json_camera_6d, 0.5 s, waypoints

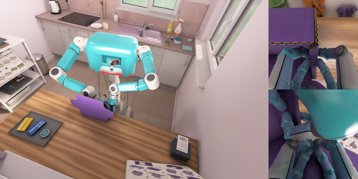R -206 178 1009, 62 77 19, 17 11 -98, 6, tips 0 -9 122, 9 0 123, 0 10 123, -9 0 122. L -192 179 1085, -21 91 37, 83 -3 55, 13, tips 0 15 119, 12 0 118, 0 -11 119, -15 0 120. Base. Camera 1840, 10 -69 -72
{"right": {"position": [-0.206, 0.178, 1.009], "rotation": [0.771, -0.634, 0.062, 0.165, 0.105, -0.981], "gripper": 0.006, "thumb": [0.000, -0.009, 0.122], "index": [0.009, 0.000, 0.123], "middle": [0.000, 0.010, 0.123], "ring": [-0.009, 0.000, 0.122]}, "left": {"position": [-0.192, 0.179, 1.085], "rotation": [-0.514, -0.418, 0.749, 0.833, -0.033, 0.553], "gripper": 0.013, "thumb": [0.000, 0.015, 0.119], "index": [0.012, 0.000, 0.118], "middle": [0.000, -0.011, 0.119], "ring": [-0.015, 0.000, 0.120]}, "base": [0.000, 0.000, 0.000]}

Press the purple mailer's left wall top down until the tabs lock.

{"right": {"position": [-0.207, 0.191, 1.022], "rotation": [0.771, -0.634, 0.061, 0.164, 0.105, -0.981], "gripper": 0.000, "thumb": [0.000, -0.006, 0.121], "index": [0.003, 0.000, 0.120], "middle": [0.000, 0.004, 0.120], "ring": [-0.003, 0.000, 0.120]}, "left": {"position": [-0.193, 0.178, 1.085], "rotation": [-0.514, -0.419, 0.749, 0.832, -0.031, 0.553], "gripper": 0.000, "thumb": [0.000, 0.013, 0.118], "index": [0.007, 0.001, 0.116], "middle": [0.001, -0.006, 0.116], "ring": [-0.009, 0.001, 0.117]}, "base": [0.000, 0.000, 0.000]}
